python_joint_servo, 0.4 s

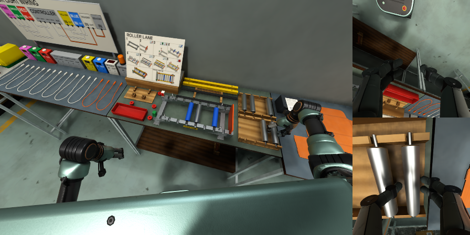R joints 17 47 54 45 -82 84, 434 -627 30, 0 0 -100, -33 -94 0, 37, tips 0 -27 145, 12 27 147, -12 27 147. L joints -19 19 140 17 -107 -66, 330 269 130, 21 0 -98, -15 99 -3, 36, tips 0 27 145, 12 -26 146, -12 -26 147. Torso joints 891. Base. Camera 123 -7 731, 55 -4 -83, -8 -100 0
right.servo_j([0.301, 0.821, 0.942, 0.781, -1.425, 1.462])
right.gripper.move(0.037)
right.move_thumb(0.000, -0.027, 0.145)
right.move_index(0.012, 0.027, 0.147)
right.move_middle(-0.012, 0.027, 0.147)
left.servo_j([-0.337, 0.333, 2.445, 0.294, -1.861, -1.150])
left.gripper.move(0.036)
left.move_thumb(0.000, 0.027, 0.145)
left.move_index(0.012, -0.026, 0.146)
left.move_middle(-0.012, -0.026, 0.147)
torso.move(0.891)
base.move(0.000, 0.000, 0.000)

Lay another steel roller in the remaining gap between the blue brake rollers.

right.gripper.move(0.028)
right.move_thumb(0.000, -0.024, 0.145)
right.move_index(0.012, 0.022, 0.147)
right.move_middle(-0.012, 0.022, 0.147)
